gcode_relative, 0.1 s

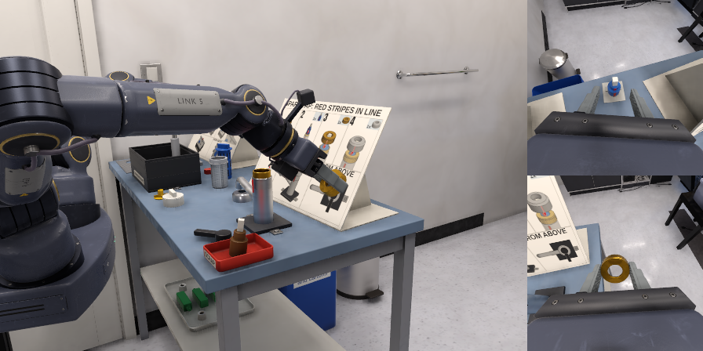R 616 -296 158, 75 13 -65, 17 -99 0, 49. L 670 382 109, 72 -11 -68, -16 -99 0, 55. Base. Camera 320 -995 377, 23 94 -26, 97 -24 -4

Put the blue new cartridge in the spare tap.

T1 G91 G1 X0.0 Y0.0 Z0.0 A0.0 B0.0 C0.0 S39.6
T2 G91 G1 X2.1 Y-0.3 Z-2.4
